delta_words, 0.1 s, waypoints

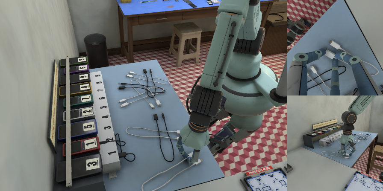R 155 653 422, -5 100 -5, -81 -7 -58, 21, tips 0 -36 147, 9 4 147, -8 5 147. Base. Camera 672, 0 66 75, 100 0 0

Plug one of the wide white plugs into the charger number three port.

R near 1 tipaway 0 close 14t500502499i488497494m511495494 B500500500
